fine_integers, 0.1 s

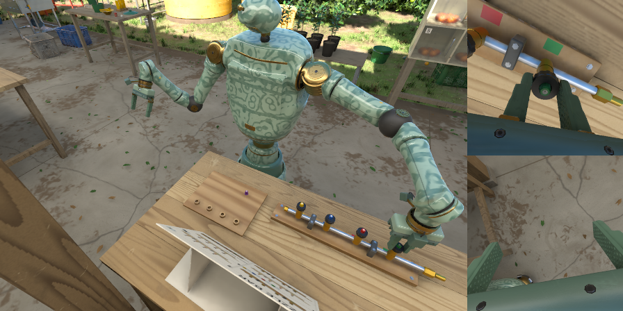R 409 -501 143, 48 0 -88, 0 -100 0, 110. L 388 700 103, 0 1 -100, -35 94 0, 30. Base. Camera 967 521 791, -59 -45 -67, -60 80 0
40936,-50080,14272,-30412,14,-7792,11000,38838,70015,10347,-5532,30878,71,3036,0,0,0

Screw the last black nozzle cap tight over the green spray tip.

40924,-50142,14243,-30402,18,-7796,11000,38735,69754,10294,-5450,30930,42,2464,7,1,-3
